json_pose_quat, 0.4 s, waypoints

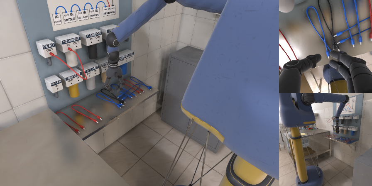R 770 32 901, -1 1 -100, -30 -95 0, 23, tips 0 -23 176, 15 21 178, -15 22 178. Base. Camera -124 678 1644, 58 -58 -57, -69 -73 4
{"arm": {"position": [0.770, 0.032, 0.901], "rotation": [0.002, -0.988, 0.154, 0.006], "gripper": 0.023, "thumb": [0.000, -0.023, 0.176], "index": [0.015, 0.021, 0.178], "middle": [-0.015, 0.022, 0.178]}, "base": [0.000, 0.000, 0.000]}

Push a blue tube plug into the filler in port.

{"arm": {"position": [0.794, 0.027, 0.817], "rotation": [-0.001, -0.998, -0.070, -0.001], "thumb": [0.000, -0.024, 0.176], "index": [0.015, 0.022, 0.177], "middle": [-0.015, 0.023, 0.178]}}
